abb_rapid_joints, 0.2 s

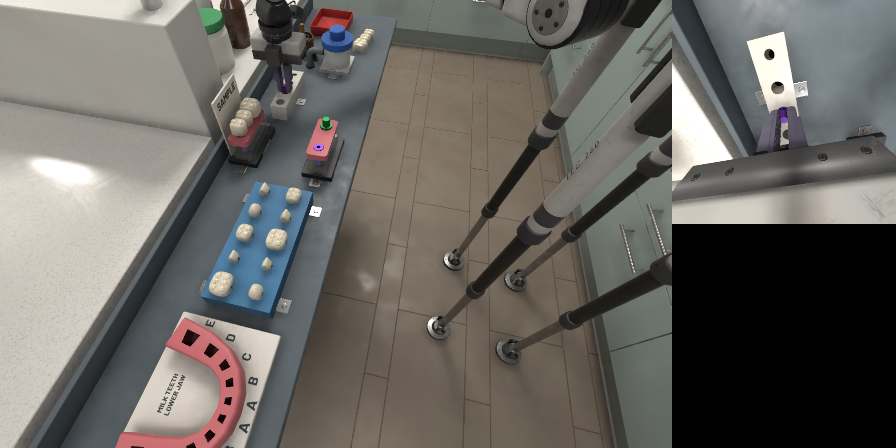R joints 43 85 -88 98 85 -93 -45, 763 53 914, 0 1 -100, -99 -16 0, 11. Torso joints 672. Base. Camera 378 669 1403, 21 -50 -84, -93 -37 -1
MoveAbsJ [43.4,84.9,-87.7,98.1,85.5,-92.6,-44.5], vmax, fine, tool0;
g_MoveTo 11.1;
Set_torso [671.6];
Set_base [0.0,0.0,0.0];

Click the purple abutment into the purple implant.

MoveAbsJ [43.4,85.3,-87.5,98.1,85.9,-92.7,-44.5], vmax, fine, tool0;
g_MoveTo 0.3;
